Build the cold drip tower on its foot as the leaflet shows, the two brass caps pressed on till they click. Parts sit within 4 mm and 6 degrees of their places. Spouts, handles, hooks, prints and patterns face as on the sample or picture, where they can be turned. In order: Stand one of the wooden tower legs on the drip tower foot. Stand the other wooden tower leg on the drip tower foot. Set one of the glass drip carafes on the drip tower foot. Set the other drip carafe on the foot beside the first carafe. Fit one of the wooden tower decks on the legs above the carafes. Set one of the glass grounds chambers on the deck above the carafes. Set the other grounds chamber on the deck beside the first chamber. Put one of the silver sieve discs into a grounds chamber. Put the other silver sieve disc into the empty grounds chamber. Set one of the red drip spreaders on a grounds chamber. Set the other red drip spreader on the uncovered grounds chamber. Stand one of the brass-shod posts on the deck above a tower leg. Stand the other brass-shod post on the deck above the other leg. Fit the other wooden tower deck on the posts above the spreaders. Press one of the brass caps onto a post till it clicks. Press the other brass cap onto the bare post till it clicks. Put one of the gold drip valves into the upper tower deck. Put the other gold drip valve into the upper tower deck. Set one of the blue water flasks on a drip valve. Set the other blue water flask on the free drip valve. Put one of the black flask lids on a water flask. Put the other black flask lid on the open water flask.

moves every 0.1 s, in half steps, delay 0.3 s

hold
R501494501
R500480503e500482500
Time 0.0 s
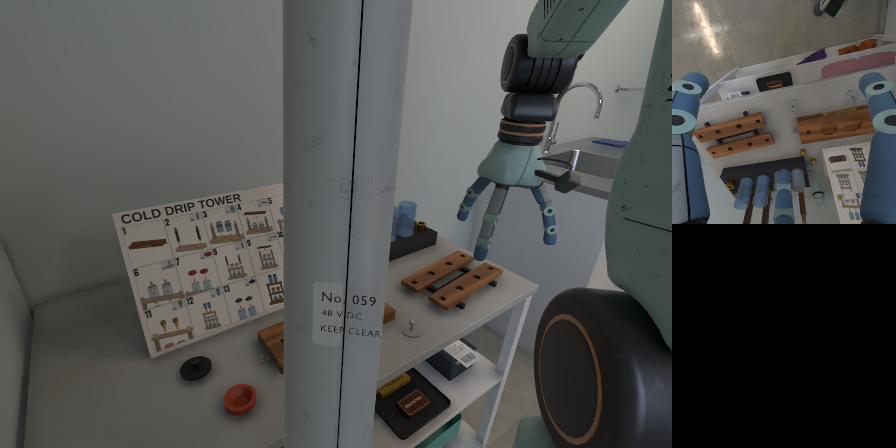C525 R568566383500600500401500513142t500418647i571541647m429541647e557457310

R500472503e500468503
R500480503e502468504
R500502500
hold
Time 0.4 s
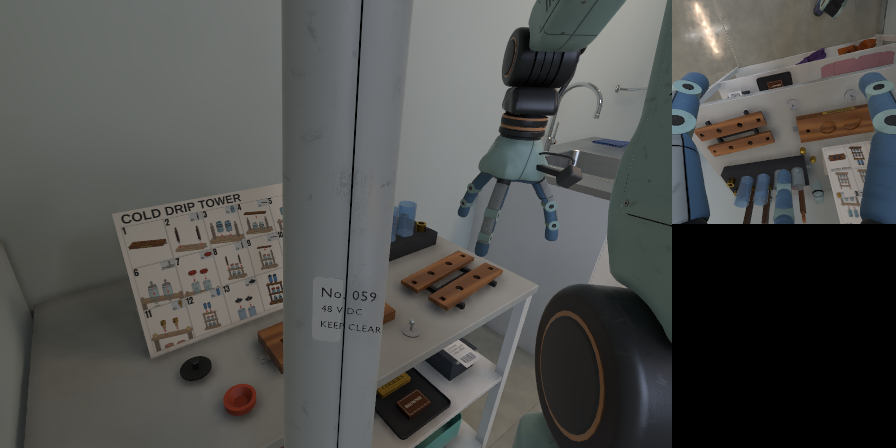C525 R567563383500600501401500513142t500418647i571541647m429541647e557456310

hold
R500496497
hold
R502500504500502500500t500508500i493496500m507496500
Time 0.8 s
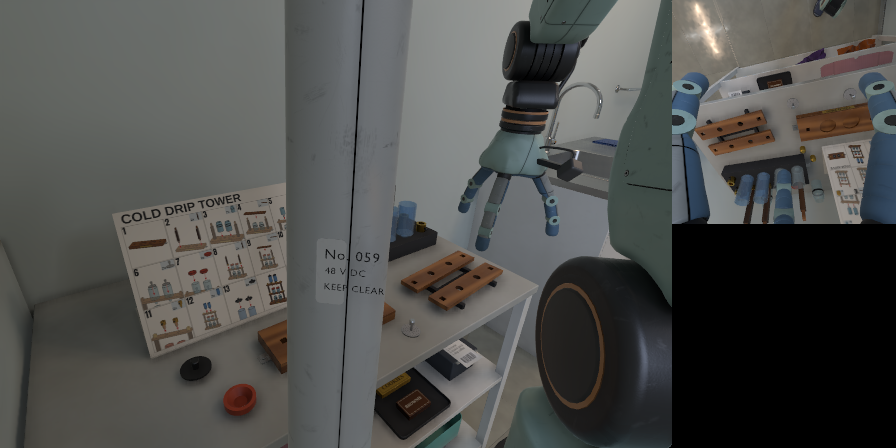C525 R568562383500600500401500513142t500418647i571541647m429541647e557452311

R500500506500506500500t500512500i490494500m510494500
R502500510500512500500t500511500i490494500m510494500
R503502517500522500500t500509499i491495499m509495499
R503502523501530501500t500506500i491495500m509495500
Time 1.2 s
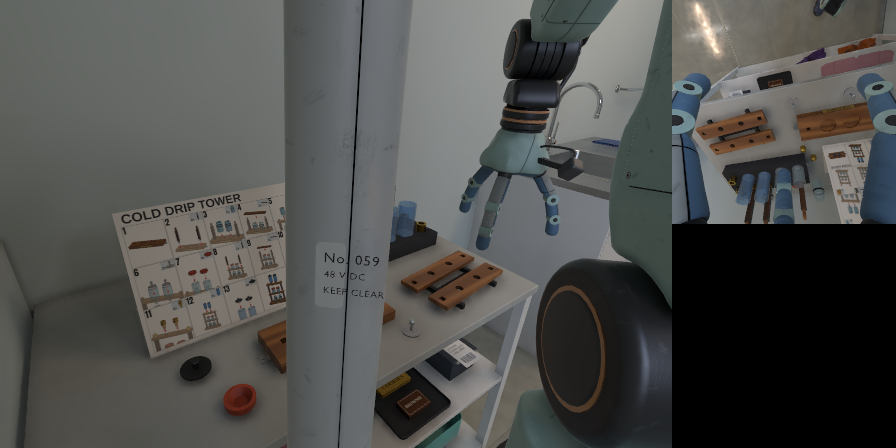C525 R568562383500600501401500515139t500422647i567539647m433539647e557452310

R505502527501534501500t500505500i490495500m510495500
R505502530501536501500t500505500i490494500m510494500
R505502532501536501500t500507500i490494500m510494500
R505502535501536501500t500508500i490494500m510494500
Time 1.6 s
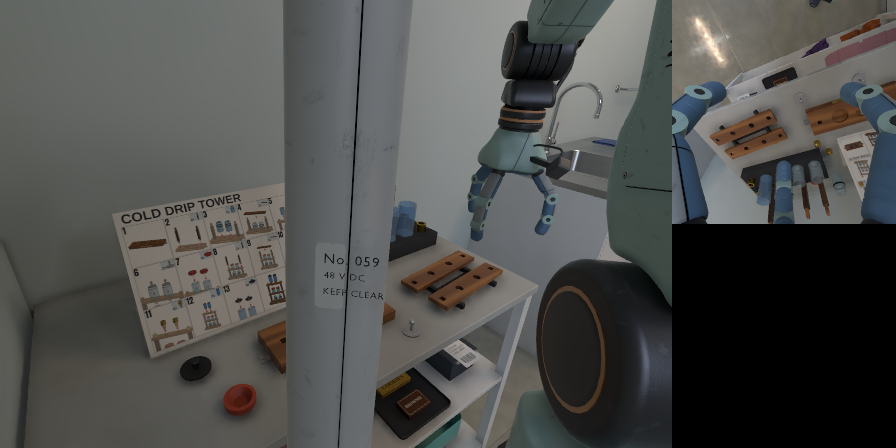C525 R568562387499600501405499532112t500434647i555532647m445532647e557453314

R505502538501536501500t500508500i490494500m510494500
R506502539501538501500t500508500i490494500m510494500
R508502541500538500500t500508500i490494500m510494500
R507504542500538500500t500509500i489494500m511494500
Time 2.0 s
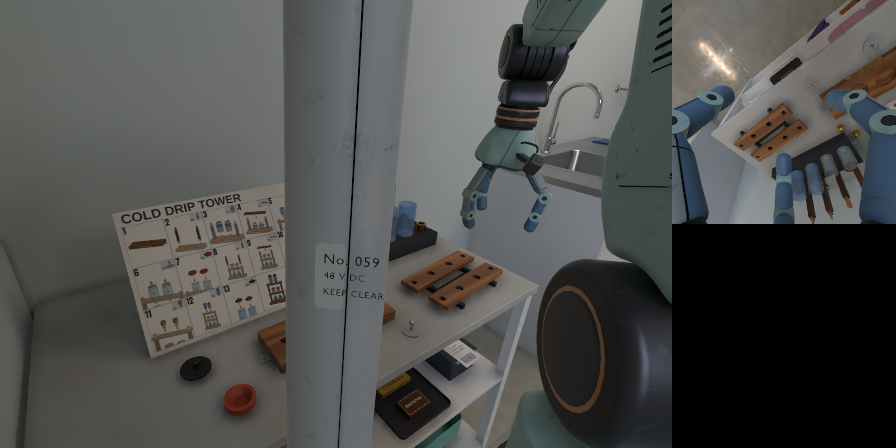C525 R569563395499600502418498557089t500442647i543525647m457525647e558455320

R505504541503536500500t500511500i491495500m509495500
R506504539503536500500t500512500i495497500m505497500
R506504539501536501500t500512500i497498500m503498500
R507504542501538501500t500503499i497498499m503498499
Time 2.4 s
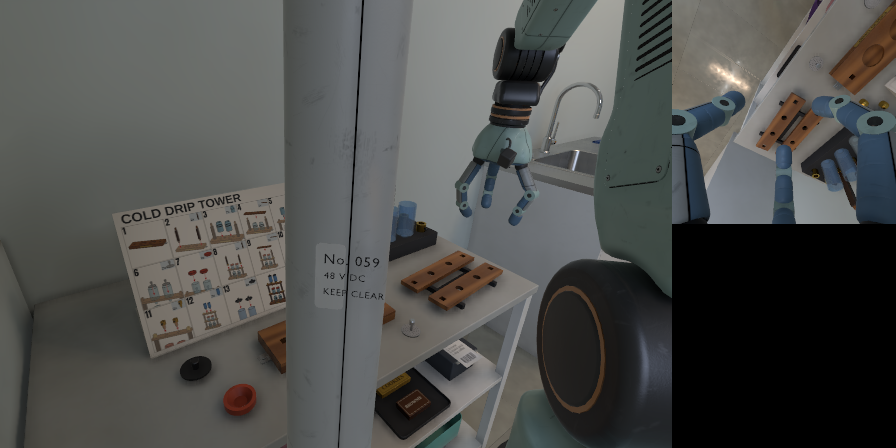C525 R571564404499600502437498578064t500452647i532518647m468518647e560457327

R507504542501538501500t500511497i483490494m517490494
R506506539501536501500t500503499i498499499m502499499
R506506539503536500500t500515496i485491493m515491493
R506504539503536500500t500500502i508505503m492505503
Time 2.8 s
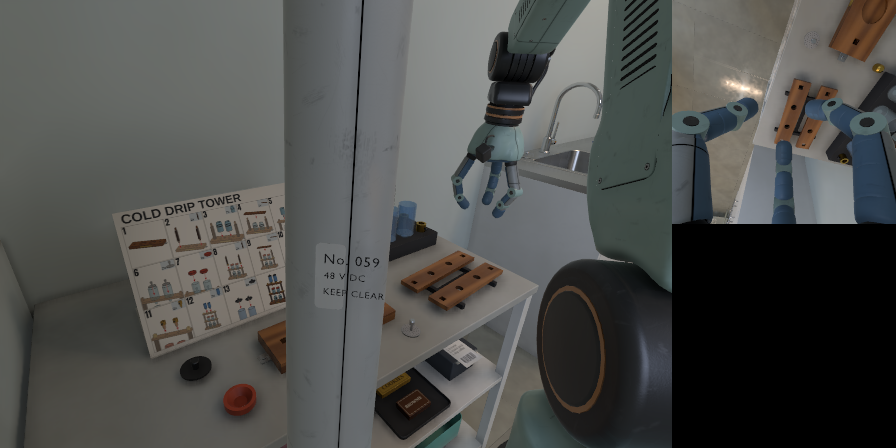C525 R572564413499600503461496592049t500463646i527515646m473515646e561460334

R505506541501536501500
R506506539501536501500
R506506539501536501500
R506506539501536501500i502501500m498501500
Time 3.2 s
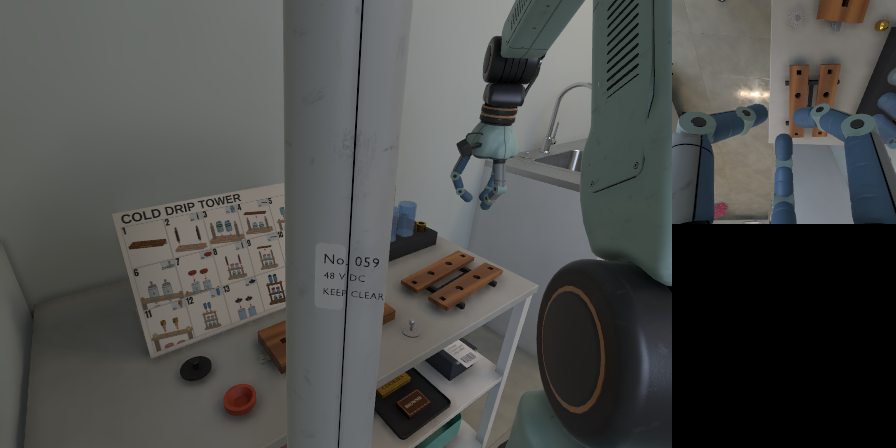C525 R573565421499600505488495599031t500473645i519511644m481511644e562464341

R506508539503538500500
R506508539503538500500
R505508541501536501500
R505508541501536501500
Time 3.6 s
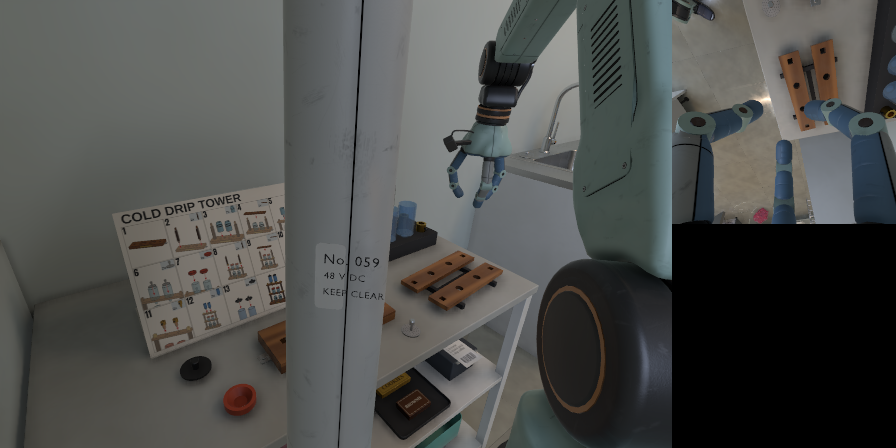C525 R575567430499600505516495599045t500469647i527515647m473515647e563468348

R506508539501536501500
R506508539501536501500
R506508539501538501500
R506508539501538499500
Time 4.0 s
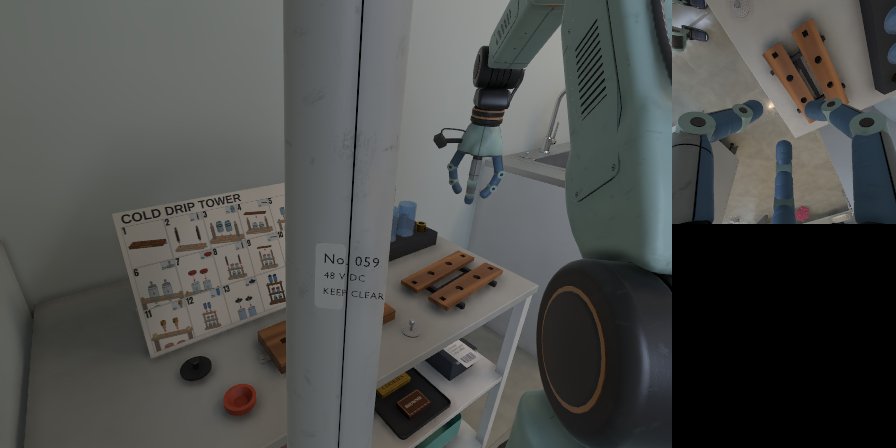C525 R576568439500600506543494590046t500469647i527516647m473516647e564474354

R506510539501536499500
R505510541501536501500
R506510539501536501500
R506510539503536500500
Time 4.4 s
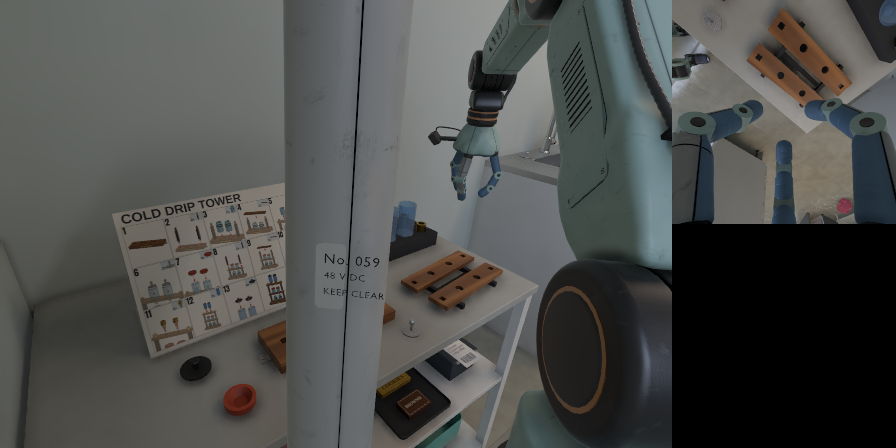C525 R577570448502600506566494575046t500469647i527516647m473516647e565480361

R506512539503536500500
R505514538501536501500
R505516535501536501500
R505518535501538501500
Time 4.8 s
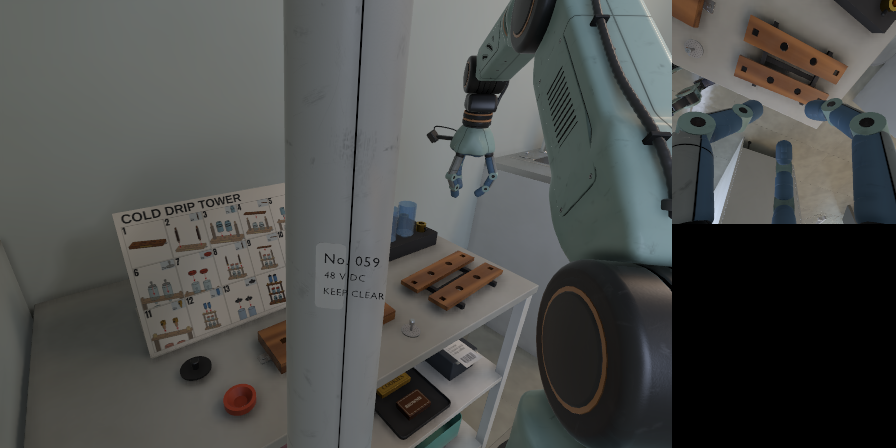C525 R579573456502600507584494554046t500469647i527516647m473516647e565488368

R505520532503538500500
R503522528503536500500
R502520524501536501500
R503522520501536501500
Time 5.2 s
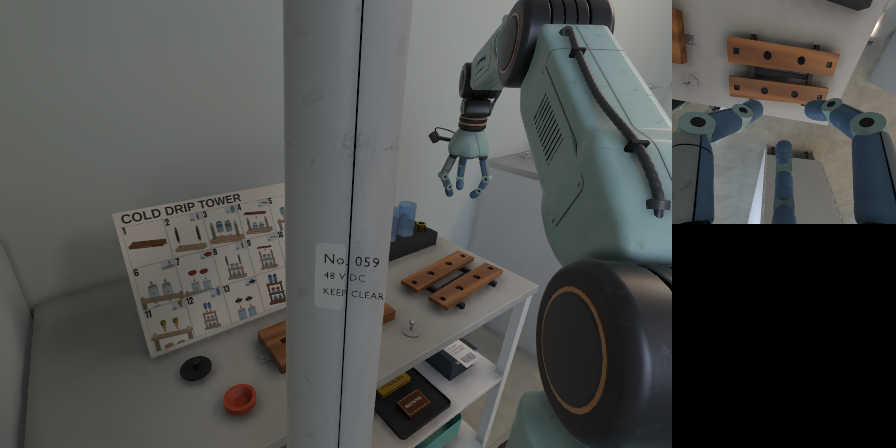C525 R580576464503600506596495528046t500469647i527516647m473516647e566498375

R503522517501534501500
R502518513501530501500
R500514508500522500500
R500510506500512500500
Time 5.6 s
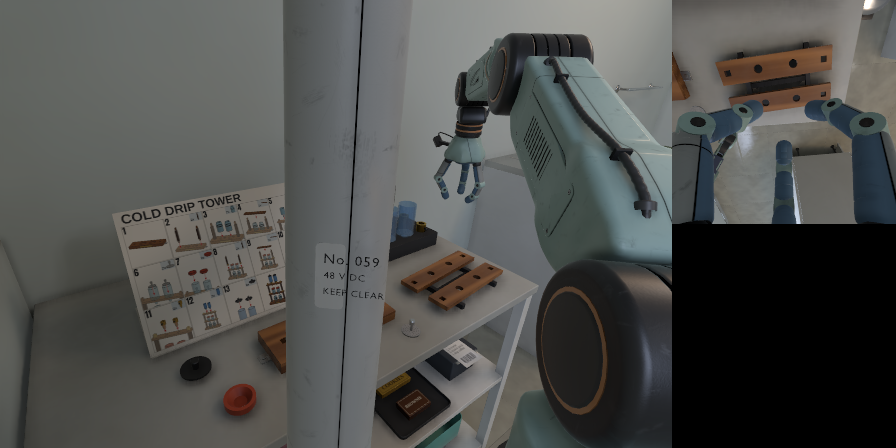C525 R581581469504600506600496501046t500469647i527516647m473516647e567507379

hold
R501502501501502499500
hold
R500500500500500500500
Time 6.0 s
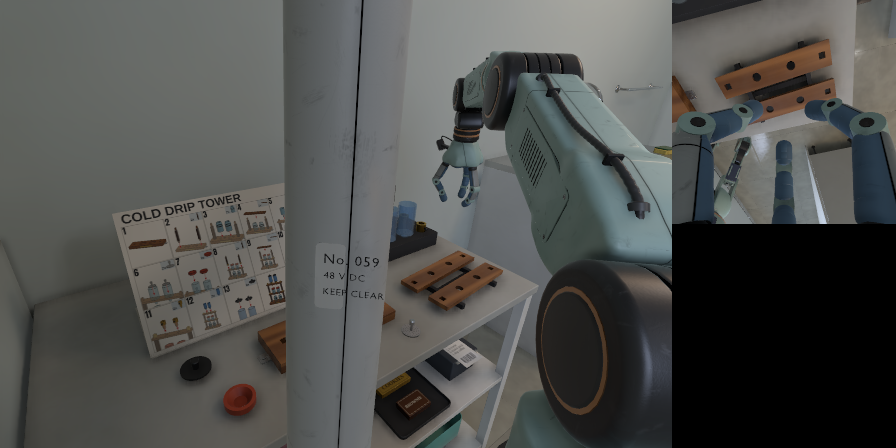C525 R581584471504600506599496487046t500469647i527516647m473516647e567513382

hold
hold
B500499501
B502497506
B506492515
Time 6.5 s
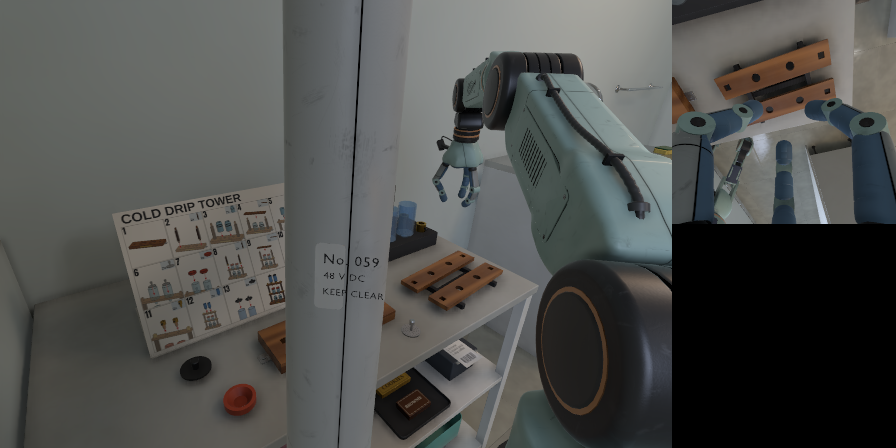C525 R581584471505600506599496486046t500469647i527516647m473516647e567513382

B510487525
B514482535
B518478543
B521474550
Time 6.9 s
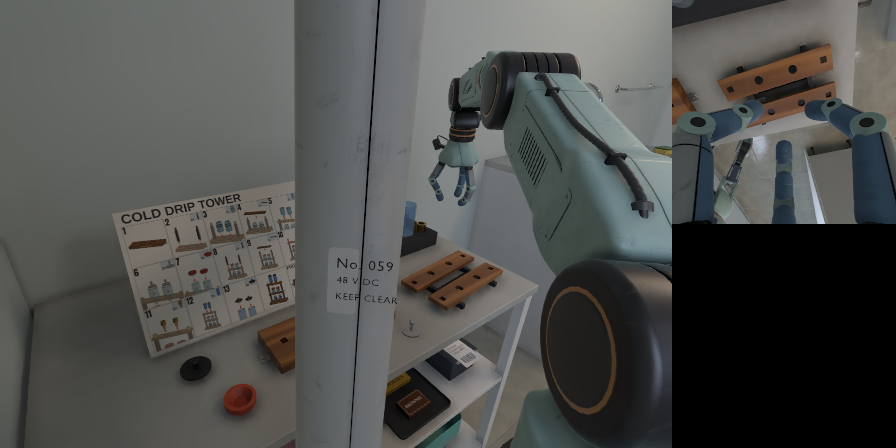C525 R578583473505600506599496489046t500469647i527516647m473516647e567513383

B523471557
B525469561
B527467565
B529465569
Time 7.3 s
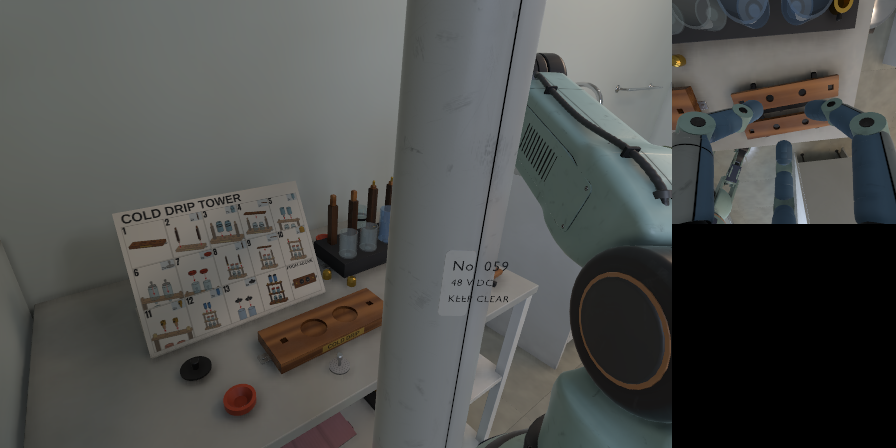C525 R565583481504600507600496503046t500469647i527516647m473516647e566513390

B529464570
B529465568
B528466567
B526469563
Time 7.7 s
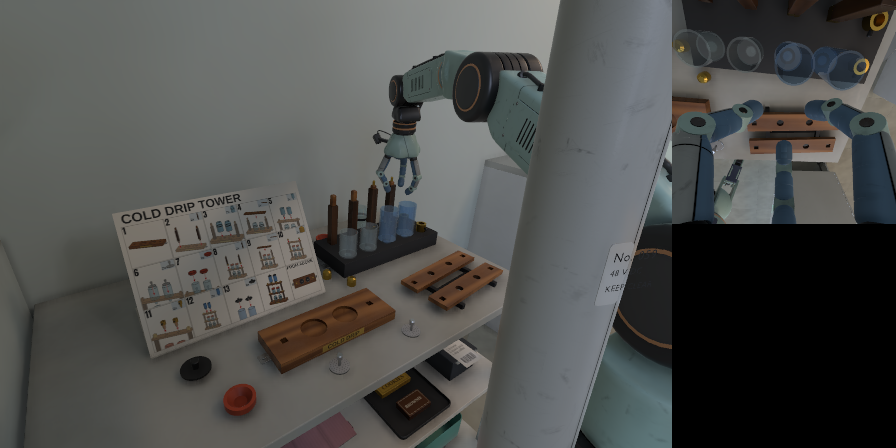C525 R543583490502600507597496523046t500469647i527516647m473516647e563513400

B525470560
R499500499 B522472555
B519476547
B516480539
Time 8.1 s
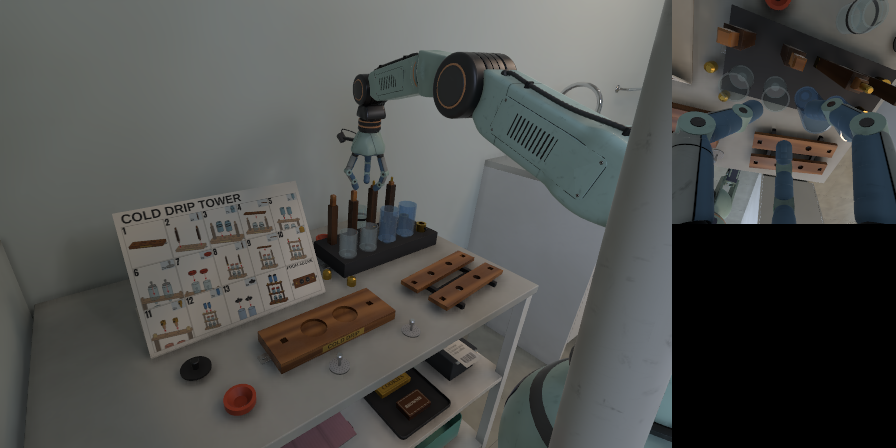C525 R521584495501600508591496541046t500469647i527516647m473516647e558513410

B512485530
B508489522
B505494512
hold
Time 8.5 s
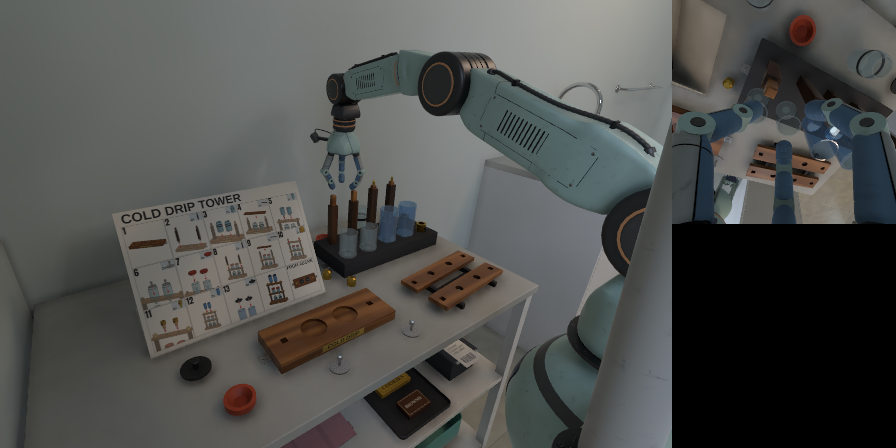C525 R505584495500600508584496553046t500469647i527516647m473516647e553513417

hold
hold
hold
hold
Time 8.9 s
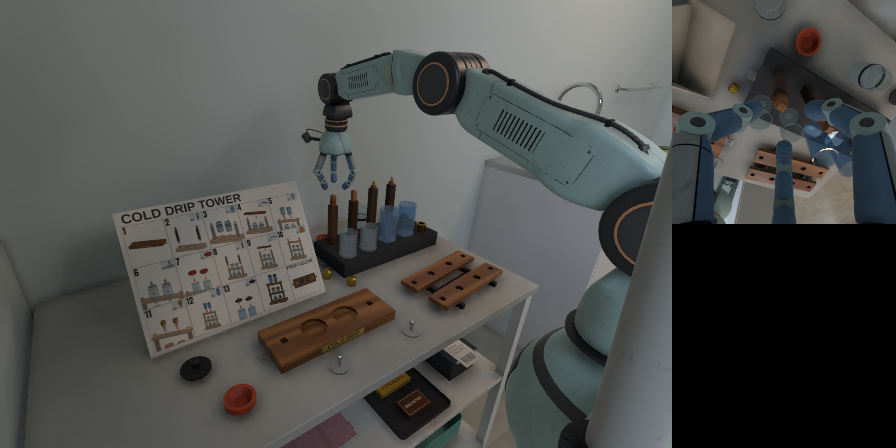C525 R502584495500600508583496556046t500469647i527516647m473516647e551513419

hold
hold
R500512500
R497526500
R497542500
